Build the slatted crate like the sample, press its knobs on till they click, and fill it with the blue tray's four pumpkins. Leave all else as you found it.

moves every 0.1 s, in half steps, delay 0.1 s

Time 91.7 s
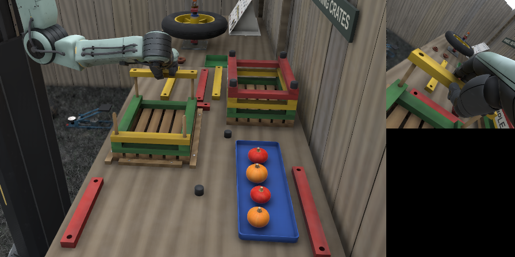C531 R473622527502595531505469595024t528581629i528627648m504621650r486548579e394583509

R500544500
R500558500
R500560500
R500554500
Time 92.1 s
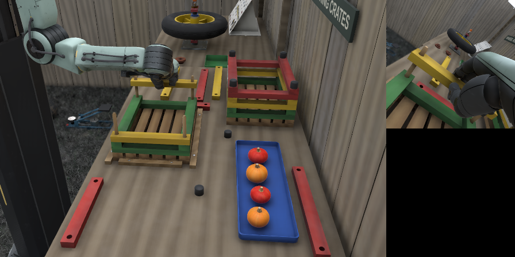C531 R473633527502595531505469595024t528581629i528627648m504621650r486548579e394583509

R500540500
R498526500
hold
R500502500
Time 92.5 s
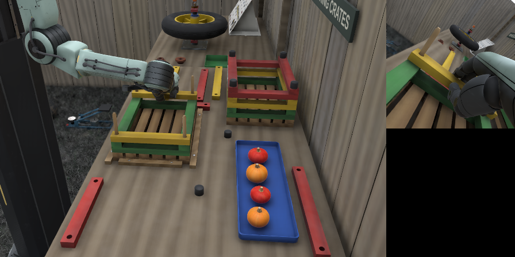C531 R473641527502595531505469595024t528581629i528627648m504621650r486548579e395583509

hold
hold
Rt497490508i500499500m500504500
Rt494481513i500499500m500507500
Rt493473516i500501500m500509499
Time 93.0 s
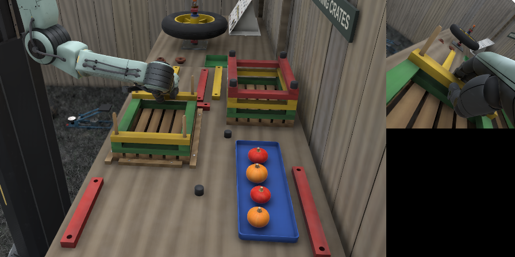C531 R473641527502595531505469595027t527578632i528626648m504623650r486548579e395583509

Rt496485509m500503500
Rt501503498m500498500
Rt503512494i500498501m500495501
Rt503512493i500496501m500497500
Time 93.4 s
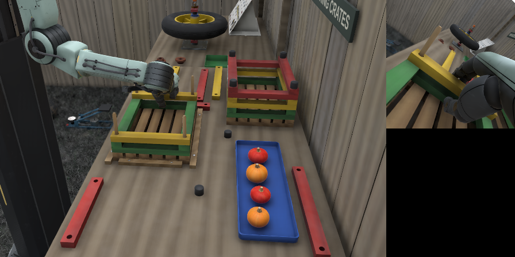C531 R473641527502595531505469595049t522560643i528628648m504628650r486548579e395583509

Ri500497500m500498500
Ri500501499
Ri500500499
Ri500500501
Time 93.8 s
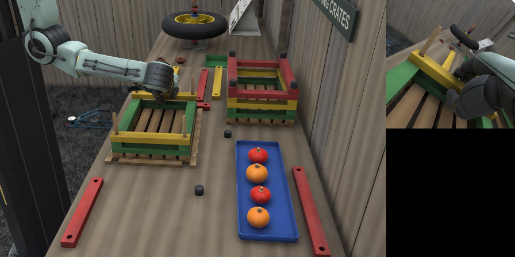C531 R473641527502595531505469595035t525572636i528627647m504624650r486548579e395583509

Ri500499501
R500496500500502500500
R500480500500508498500i500497501
R500462500498516498500i500497501
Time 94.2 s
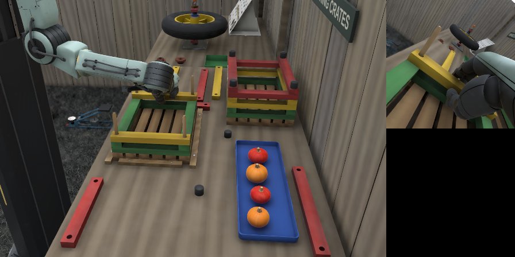C531 R473641527503595531506469595035t525572636i528627648m504624650r486548579e395583509

R505452511498526500500m500501500
R509456519498528500500t500499501i500500501
R508474515498518500500
Rm501501500
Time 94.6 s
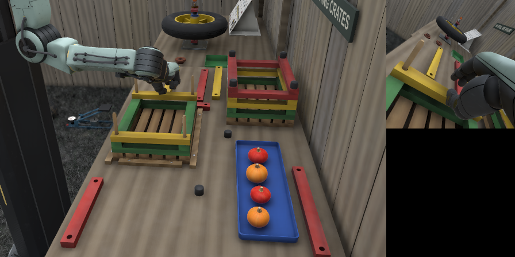C531 R474631530509596528523471593035t525571637i528626649m504625650r486548579e386583512

R502500500
hold
R501498504500502498500t497478508i503499500m503499499
R509486523496516499500t495454511i503496500m503495499
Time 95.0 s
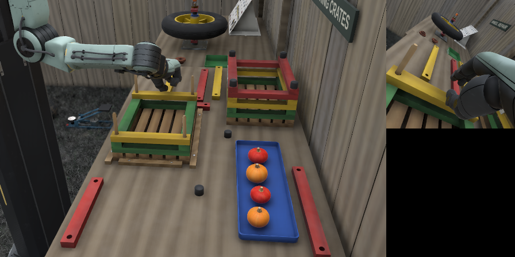C531 R475631530509596528524471592035t525570638i528624650m505625650r486548579e385583512

R520474543494530499500i503493500m502492500
R528472558492536499500i501494499m501490500
R531478567492538499500i501494498m500489500
R531486569494536499500i500494499m500489500
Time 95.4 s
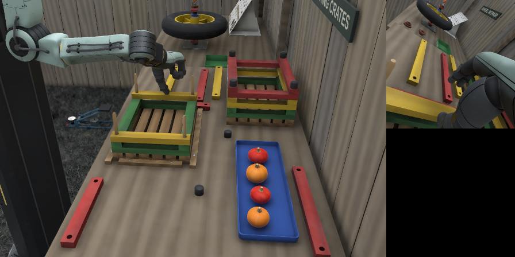C531 R479626538514597521541475588069t520528648i531614651m508618650r486548579e379582513

R531490569494532499500i500492499m500489500
R533494569492530499500i500491500m500489500
R534496571492528499500i500490500m500489500
R534498571494528499500i500489500m500489500
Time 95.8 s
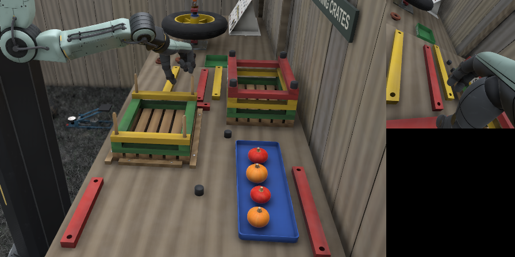C531 R487624554517598510564482574059t520525648i531604650m508602650r486548579e378582508

R536500574494528499500i500489500m500489500
R538504576494528501500i500489500m500495500
R541506581494530503500i500495500m500495500
R545506585492534503500t500497500i500500501m500499500
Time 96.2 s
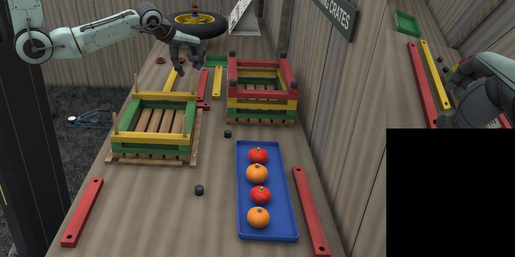C531 R495625570517599501579486560046t520525648i531590650m508591650r486548579e390583511

R546508587492534503500t500505500i500499500m500496500r500500499
R548510590493536505500t499500500i500498500m500499500r500500501
R549510586493536505500t500506499i500495499m500497499r500500499
R547508579493536505500t500498500i500499500m500501500r500500501
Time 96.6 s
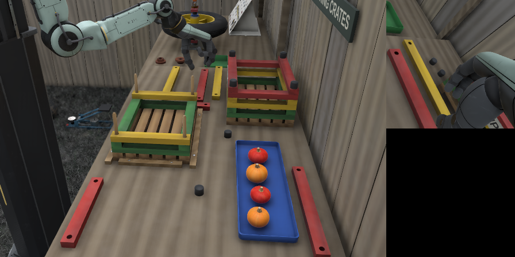C531 R504627586512599491591492540043t520527648i531589650m508588650r486548579e404581522

R545510571495536505500m500501500
R542510560497536504500
R537508552497534504500
R537506542497530504500
